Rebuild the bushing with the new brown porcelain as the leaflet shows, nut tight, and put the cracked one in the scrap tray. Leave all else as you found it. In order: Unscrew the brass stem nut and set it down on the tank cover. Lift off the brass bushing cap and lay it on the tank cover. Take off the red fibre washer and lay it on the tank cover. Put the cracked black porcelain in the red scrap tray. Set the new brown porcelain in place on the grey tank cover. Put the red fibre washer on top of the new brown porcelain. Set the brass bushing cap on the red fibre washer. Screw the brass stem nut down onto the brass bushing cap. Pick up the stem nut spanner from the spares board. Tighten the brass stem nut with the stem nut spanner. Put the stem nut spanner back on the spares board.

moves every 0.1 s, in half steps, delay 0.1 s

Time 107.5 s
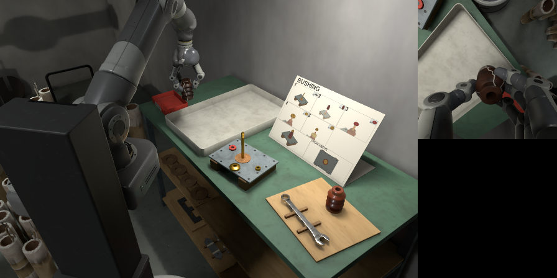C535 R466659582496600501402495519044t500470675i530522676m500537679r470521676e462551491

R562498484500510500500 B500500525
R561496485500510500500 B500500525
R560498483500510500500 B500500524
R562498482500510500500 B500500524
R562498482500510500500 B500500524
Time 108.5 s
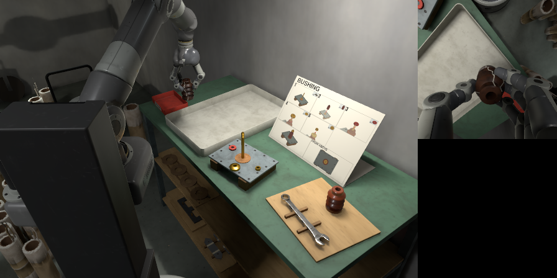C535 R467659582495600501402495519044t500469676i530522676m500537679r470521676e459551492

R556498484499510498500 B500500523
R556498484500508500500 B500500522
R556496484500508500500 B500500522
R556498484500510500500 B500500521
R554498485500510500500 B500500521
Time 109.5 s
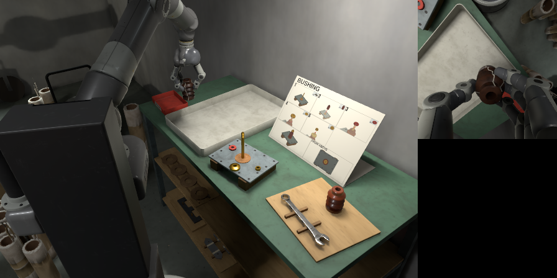C535 R468659582495600501402495520044t500469676i530522676m500537679r470521676e456551492

R550498485499508498500 B500500519
R547496488500508500500 B500500519
R547498488500508500500 B500500518
R549498487500508500500 B500500517
R546498486500508500500 B500500517
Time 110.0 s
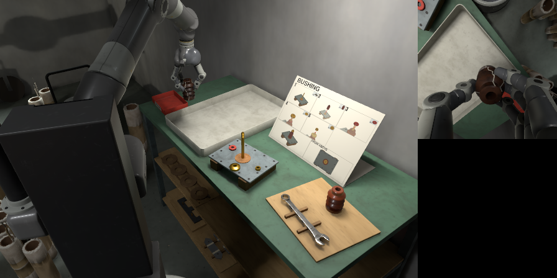C535 R468659582495600501402495520044t500469676i530522676m500537679r470521676e455551492

R542498488500506500500 B500500517
R541498488500506500500 B500500516
R542498488500506500500 B500500515
R541498488500506500500 B500500515
R539498489500506500500 B500500515
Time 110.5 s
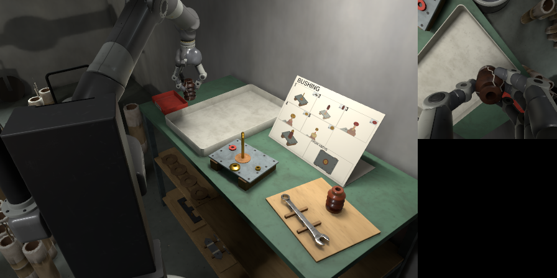C535 R469659582495600501402495521044t500469676i530522676m500537679r470521676e455552492

R537498490500506500500 B500500514
R537498490500506500500 B500500514
R537498490502506499500 B500500513
R532498489502506499500 B500500512
R531496490500506500500 B500500512
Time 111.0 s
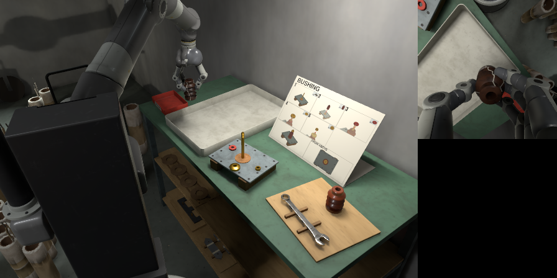C535 R470659582495600501402495521044t500469676i530522676m500537679r470521676e454552492

R531496490 B500500511
R531498492500504500500 B500500510
R529498493500506500500 B500500510
R525498492 B500500510
R523498493500504500500 B500500509
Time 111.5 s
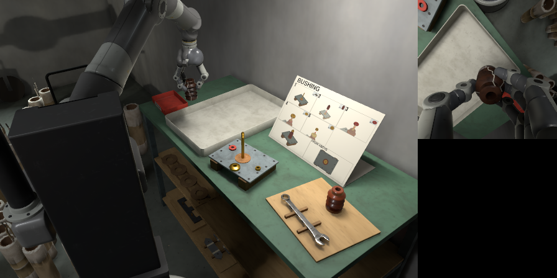C535 R471659581495600501403495522044t500469676i530522676m500537679r470521676e454552492

R523498493500504500500 B500500508
R523498493500504500500 B500500507
R521498494 B500500507
R519496495500502500500 B500500507
R517496493499504498500 B500500506
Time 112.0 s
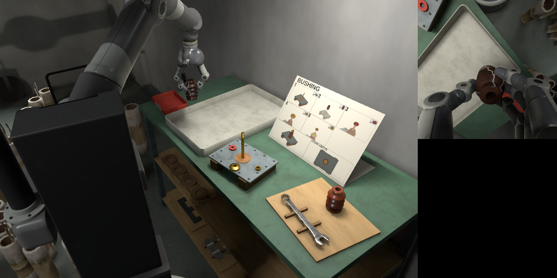C535 R472659581495600501403495522044t500469676i530522676m500537679r470521676e453552492

R515498494 B500500505
R513498495500502500500 B500500504
R514498497 B500500504
R512498497500502500500 B500500503
R507498497 B500500502
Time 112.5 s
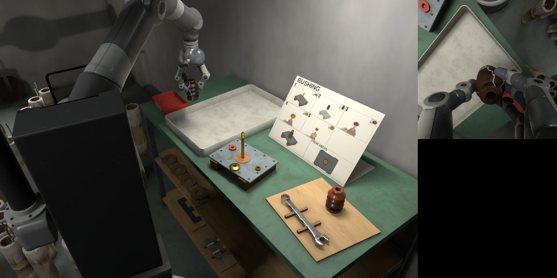C535 R473659581496600501403495522044t500469676i530522676m500537679r470521676e453553492

R507498497 B500500502
R507496497500502500500
hold
R503498497
R502498495 B502500500
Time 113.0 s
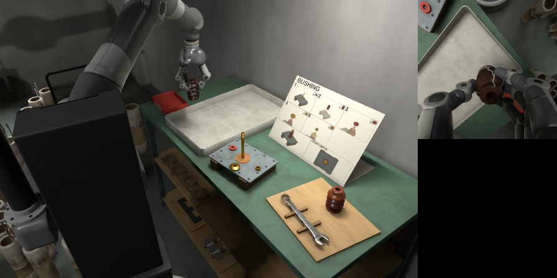C535 R473659581496600501403496523044t500469676i530522676m500537679r470521676e453553492

R502498493 B503500500
R502498493 B504500500
R505498490 B506500500
R506496487 B507500500
R505498485 B508500500
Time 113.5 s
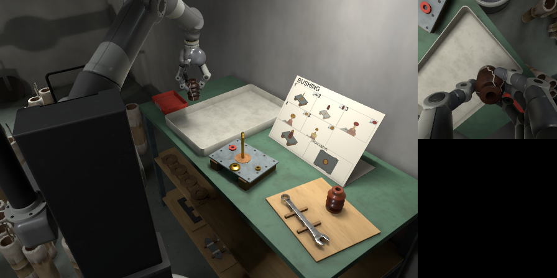C535 R474659580496600501403496523044t500469676i530522676m500537679r470521676e453551492

R506498483 B509500500
R507498480 B510500500
R507498480 B511500500
R508498477 B512500500
R509496475 B513500500
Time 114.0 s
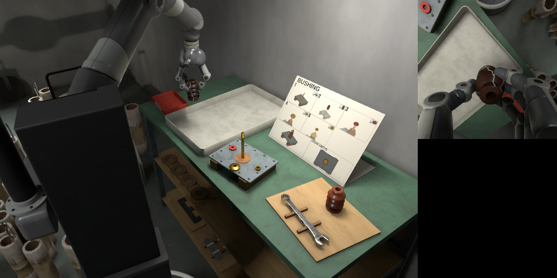C535 R473659580496600501403496523044t500469676i530522676m500537679r470521676e452548494

R509498475 B514500500
R511498472 B514500500
R512498471 B515500500
R512496470 B516500500
R510496470 B516500500
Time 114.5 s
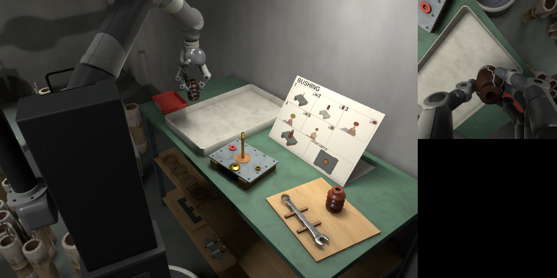C535 R474659580496600501403496523044t500469676i530522676m500537679r470521676e451543496

R512498471 B516500500
R514498469 B516500500
R512498470 B517500500
R512498470 B517500500
R512498470 B516500500
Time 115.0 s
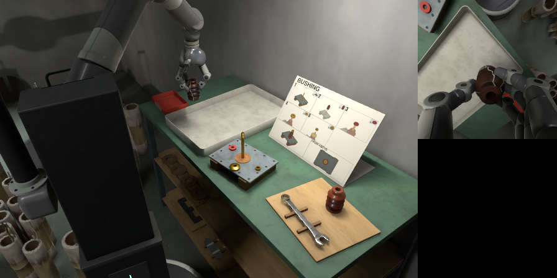C535 R473659581496600501403496523044t500469676i530522676m500537679r470521676e449539500

R512496470 B516500500
R511496468 B516500500
R510498470 B516500500
R511498472 B515500500
R511498474 B514500500
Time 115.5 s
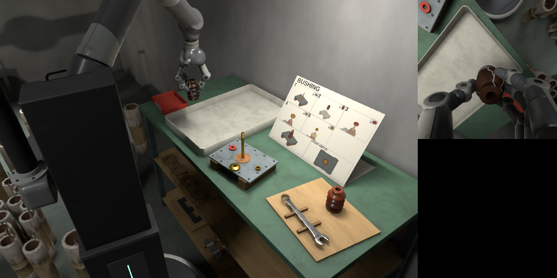C535 R473659581496600501403496523044t500469676i530522676m500537679r470521676e447535503

R509498475 B514500500
R508498477 B513500500
R508498477 B512500500
R508498477 B511500500
R507498480 B510500500
